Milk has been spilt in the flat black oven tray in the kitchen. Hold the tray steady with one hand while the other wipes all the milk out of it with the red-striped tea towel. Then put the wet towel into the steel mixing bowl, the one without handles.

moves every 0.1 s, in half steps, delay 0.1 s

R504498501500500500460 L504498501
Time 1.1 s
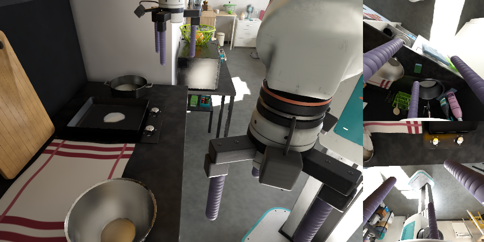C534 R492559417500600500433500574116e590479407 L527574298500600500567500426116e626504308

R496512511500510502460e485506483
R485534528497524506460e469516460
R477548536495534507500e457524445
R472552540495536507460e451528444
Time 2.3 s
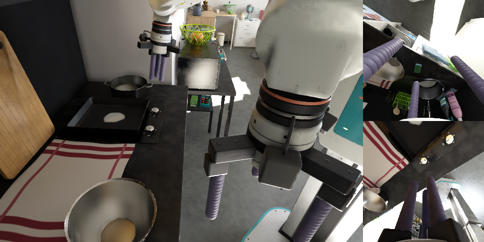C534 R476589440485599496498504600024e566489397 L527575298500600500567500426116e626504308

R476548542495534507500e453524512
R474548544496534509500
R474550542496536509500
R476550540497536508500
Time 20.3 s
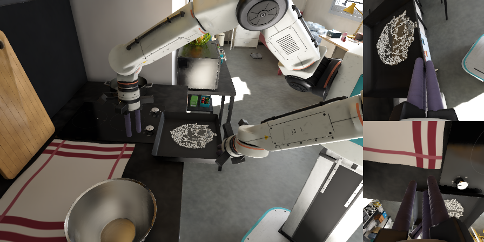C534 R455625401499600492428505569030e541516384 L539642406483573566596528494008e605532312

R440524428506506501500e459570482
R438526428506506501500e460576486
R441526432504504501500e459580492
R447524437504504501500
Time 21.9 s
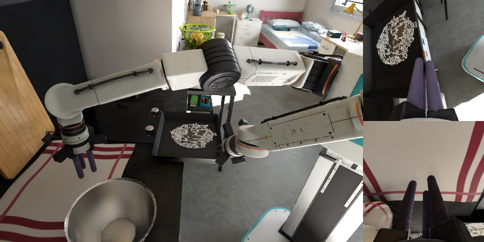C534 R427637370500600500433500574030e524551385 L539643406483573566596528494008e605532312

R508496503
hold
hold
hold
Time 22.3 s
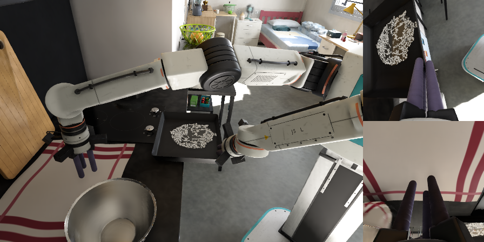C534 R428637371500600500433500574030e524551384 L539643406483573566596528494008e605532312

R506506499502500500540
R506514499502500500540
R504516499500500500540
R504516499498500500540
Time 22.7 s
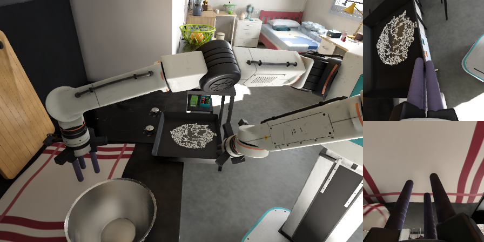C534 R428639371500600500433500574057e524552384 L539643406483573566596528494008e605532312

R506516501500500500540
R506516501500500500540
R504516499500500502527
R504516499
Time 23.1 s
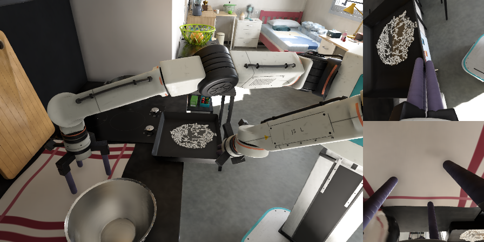C534 R427644371500600500433500574111e523556385 L539643406483573566596528494008e605532312

R506514499500500500500
R506512501
R506506501
R506504501
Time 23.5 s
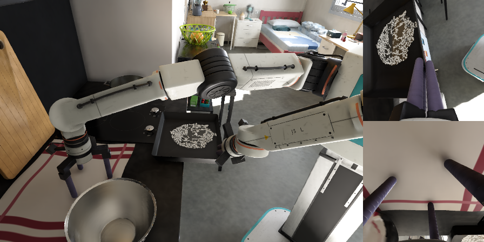C534 R427647370500600500433500574116e522557385 L539642406482573566596528494008e605532312

hold
hold
R506504501500502500490
R506502501500502500490
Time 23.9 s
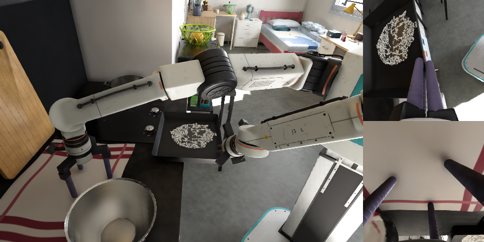C534 R427647370500600500433500575116e522558385 L539643406483573566596528494008e605532312

R506502501500502500490
R506502501500504500490
R506502501500504500490
R506502501500504500490
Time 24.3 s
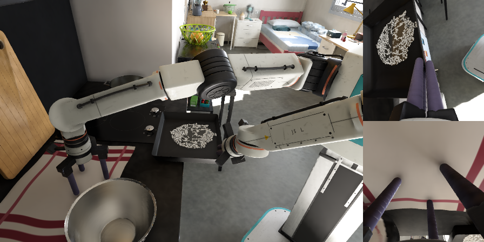C534 R427647370500600500435500576096e522558385 L539643406483573566596528494008e605532312

R506502501500504500490
R506502501500504500490
hold
R508502501500502500490
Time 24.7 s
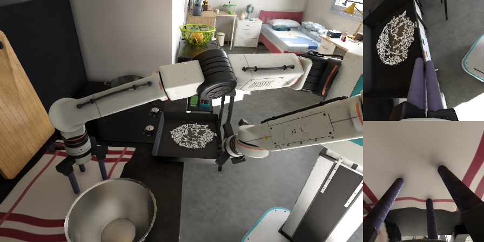C534 R427647370500600500437500577086e522558385 L539643406483573566596528494008e605532312

R508502501500504500490
R506502501500504500490
R506502501500504500490
R506502501500504500490
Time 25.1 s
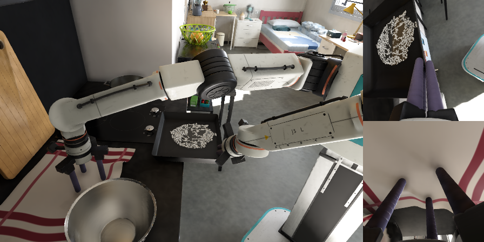C534 R427647370500600500439500579074e522558385 L539643406483573566596528494008e605532312

R506502501500504500490
R506502501500504500490
R508502501500504500490
R508504501500502500490
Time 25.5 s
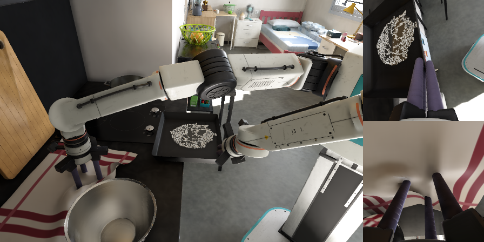C534 R427647370500600500441500581055e522558385 L539643406483573566596528494008e605532312

R506504501500502500490
R506504501500500500490
R508504501500500500490
R508504501500500500490
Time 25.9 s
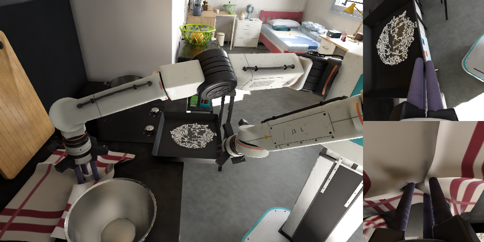C534 R427647370500600500441500581035e522558385 L539643406482573566596528494008e605532312

R506504501500500500490
R506502501500500500490
R506502501500500500490
R506504501500500500491
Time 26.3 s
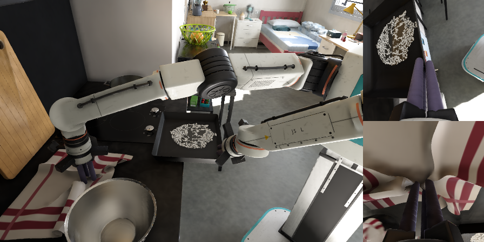C534 R427646370500600500441500581016e522557385 L539643406482573566596528494008e605532312

R506504501500500500492
R508506503502500500495
R506506503502500498495
R506506501500502498495
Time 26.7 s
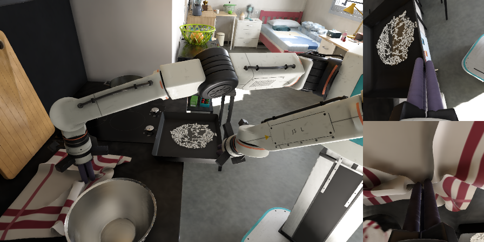C534 R427646370500600500441499581009e522558385 L539642406482573566596528494008e605532313

hold
R506506501500500500500
hold
R507498507
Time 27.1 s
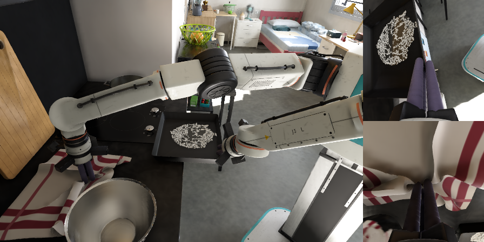C534 R427646370500600500442500581009e522558385 L539642406483573566596528494008e605532312

R504470523500498500500e499490504
R503438537498496500500e498470512
R504418543e496458522
R504416545498496498500e497466528
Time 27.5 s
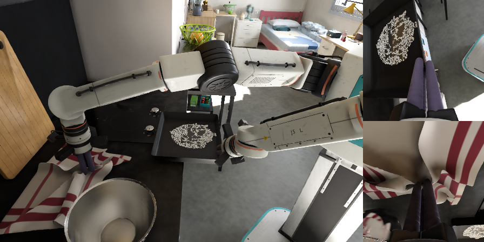C534 R427636377500600499440501580009e524549386 L538643406483573566596528494008e605532312

R504418543
R504422543498496500500
R512424545498496500500
R524426547498496498500
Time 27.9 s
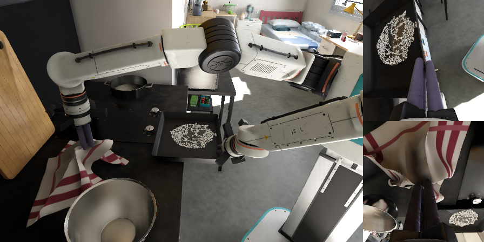C534 R427619387501600497438503578009e525538391 L538643406483573566596528494008e605532312

R542428550500496498500
R558432551498494500500e537430499
R571442546
R578454543500496498500
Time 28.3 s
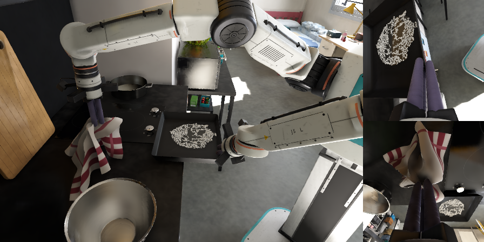C534 R438605398501600495435504576009e534520391 L539643406483573566596528494008e605532312

R584458542501494496500
R588460543499494496500e551442497
R591458545498494498500e556444496
R593458546498496498500e557448500
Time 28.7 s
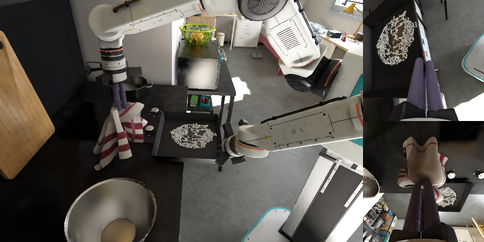C534 R456596407502600494432506573009e548505390 L539643406483573566596528494008e605532312

R593458546498496498500e556452506
R593458546498494498500e555456508
R591456547499494496500e555460510
R591456547499494496500e554462514
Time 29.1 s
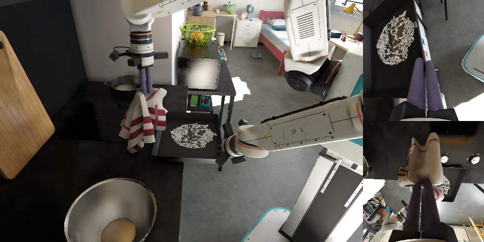C534 R474588416503600493430507571009e560496391 L539643406483573566596528494008e605532312

R591454545495486495500e554464524
R591452545491478494500e552464536
R591452545489474492500e544470535
R589450545487470492500e532484512
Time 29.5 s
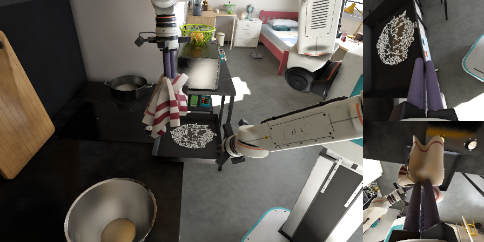C534 R493579426507599488422513561009e574486396 L539643406483573566596528494008e605532312

R589450545487468492500e520498490
R586450542487468492500e510504481
R558464527491478492500e498504487
R524484511e491504496
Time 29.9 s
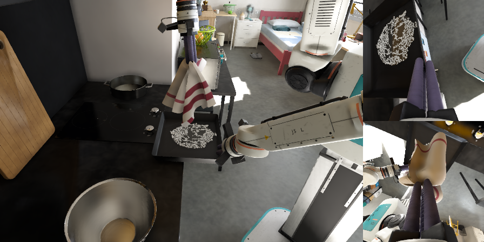C534 R512568436516597480411522539009e582484395 L539642406483573566596528494008e605532312

hold
hold
hold
hold
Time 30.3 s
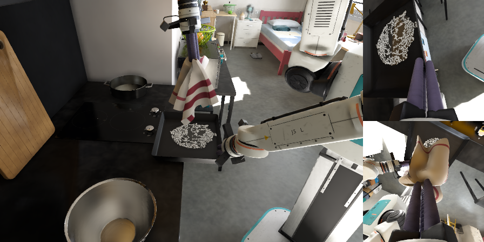C534 R512568436517597481411524539009e582484395 L538643406483573566596528494008e605532312

hold
hold
hold
hold
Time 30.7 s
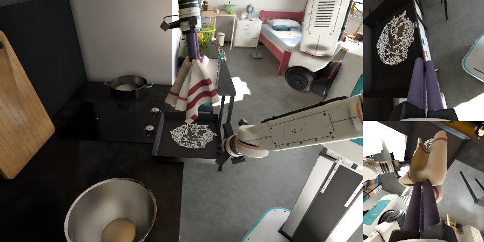C534 R512568436517597481411523539009e582484395 L539643406483573566596528494008e605532312

hold
hold
hold
hold
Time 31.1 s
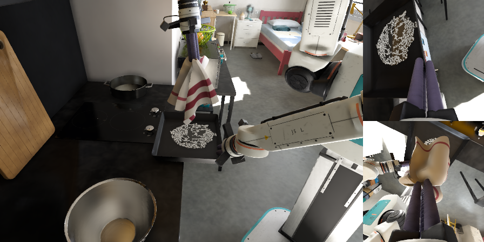C534 R512568436517597481411523539009e582484395 L539643406483573566596528494008e605532312

hold
hold
hold
hold
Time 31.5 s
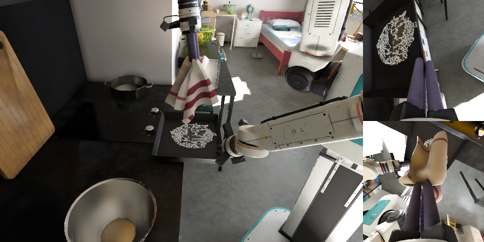C534 R512568436517597481411523539009e582484395 L539643406483573566596528494008e605532312

hold
hold
hold
hold
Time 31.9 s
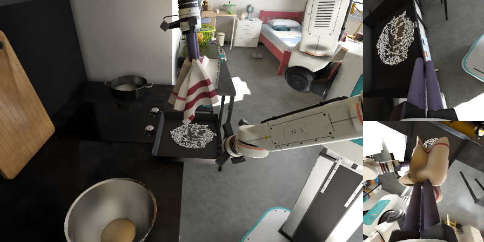C534 R512568436517597481411523539009e582484395 L539643406483573566596528494008e605532312

hold
hold
hold
hold
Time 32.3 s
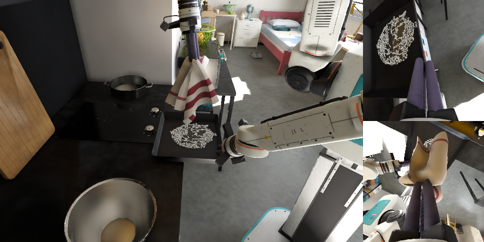C534 R512568436517597481411523539009e582484395 L539643406483573566596528494008e605532312

hold
hold
hold
hold
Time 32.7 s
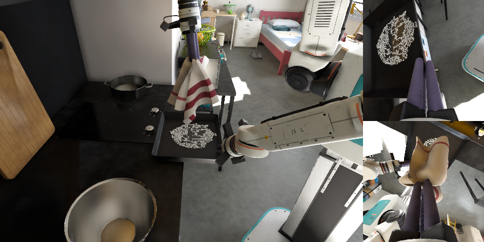C534 R512568436517597481411523539009e582484395 L539643406483573566596528494008e605532312

hold
hold
hold
hold
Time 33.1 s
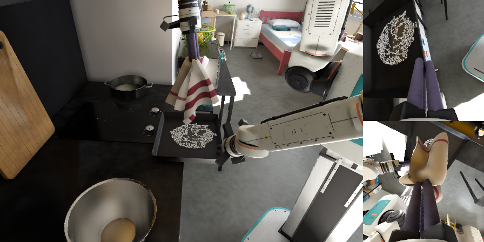C534 R512568436517597481411523539009e582484395 L539643406483573566596528494008e605532312

hold
hold
hold
hold
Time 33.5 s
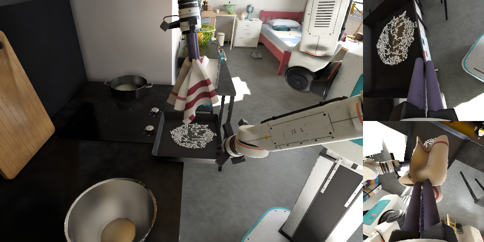C534 R512568436517597481411523539009e582484395 L539643406483573566596528494008e605532312

hold
R507544497
R511590496e464516485
R511608496e453522481
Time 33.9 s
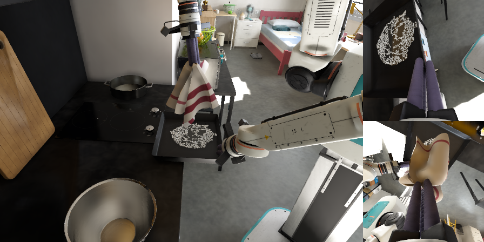C534 R513578436517597480411524539009e578486393 L539642406482573566596528494008e605532312

R509606496e452524485
R509606496e449526489
R511604496e447528492
R511604496e444530496
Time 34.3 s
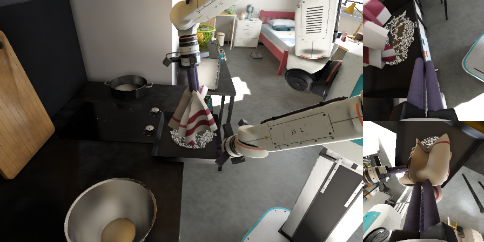C534 R514602435518596480411524539009e568491391 L539643406483573566596528494008e605532312

R511604498e441534501
R511604496500500502500e438538505
R511604496e435540508
R509598498e437540511
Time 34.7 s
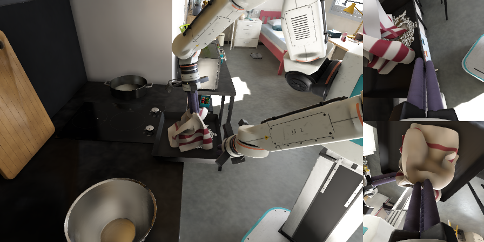C534 R516626434518596480411524538009e554499392 L539643406483573566596528494008e605532312

R509588496e445540512
R520568493e462530509
R531546498e477518506
R534522527e478510518
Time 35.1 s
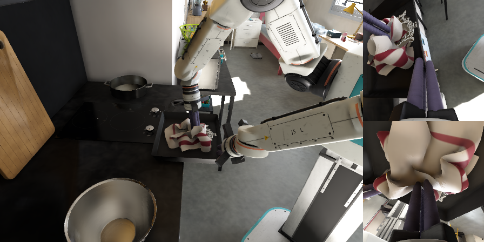C534 R520642433517597480411524539009e546505394 L538643406482573566596528494008e605532312

R522506559e473510536
R480500563e466520539
R440500548e464528530
R417500517e467530514
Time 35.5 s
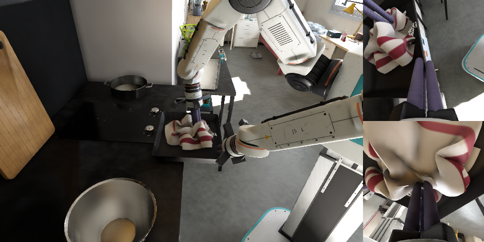C534 R516643445517596480411524539009e540508402 L539643406482574565596528494008e605532312

R413498488e476528500
R427498456e489522484
R445498433e499514471
R475496416e512504459
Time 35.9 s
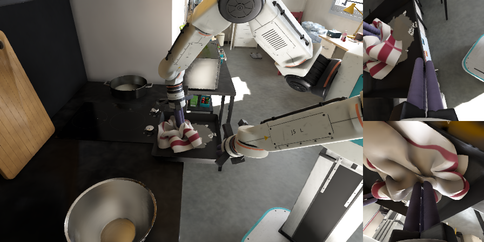C534 R500644437517597481411524539009e537512399 L538643406483573566596528494008e605532312

R503496409e523494453
R532498412e533486451
R553498420e539482456
R572498438e543478463
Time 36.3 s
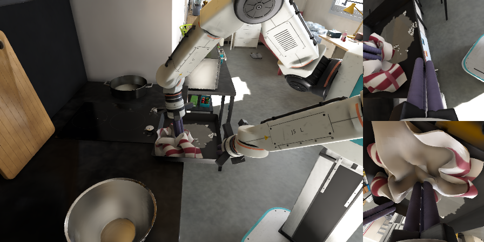C534 R505644419516597481411523539009e545509388 L539643406483573566596528494008e605532312

R585498459e542478473
R590498486e533478488
R591498513e522480502
R582498542e507486518
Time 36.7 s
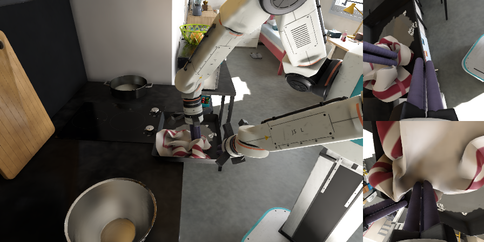C534 R521644414516597481411523539009e552504384 L539643406483573566596528494008e605532312

R568498563e491492529
R547498578e475500538
R528498589e463508544
R515500594e459514547
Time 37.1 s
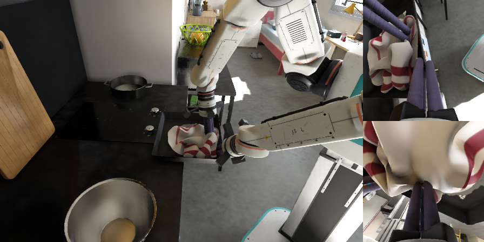C534 R533643429516597480411523539009e552501391 L539643406483573566596528494008e605532312

R501500594e456520549
R478500585e457524545
R454498573e458528539
R431498552e462530528
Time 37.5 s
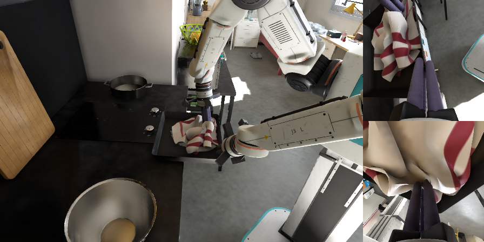C534 R530644448517596480411524539009e543504402 L539643406483574566596528494008e605532312

R415498531e468530519
R409498508e474528507
R410498490e478526500
R418498471e483522491
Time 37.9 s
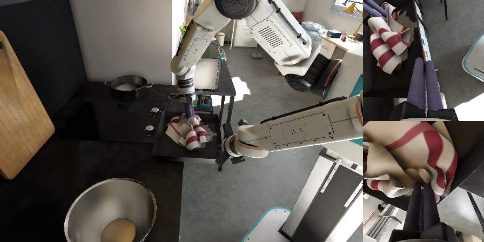C534 R509644453518596480411524538009e535512407 L538643406483573566596528494008e605532312

R426498452e489520484
R439496434e497514473
R458496421e504508466
R485498414e514500458
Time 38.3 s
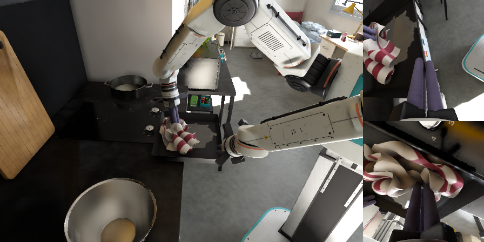C534 R495643442517597481411524539009e534514403 L538643406483573566596528494008e605532312

R510498410e523492453
R536498415e531486453
R553496424e539482454
R565488435e546476460
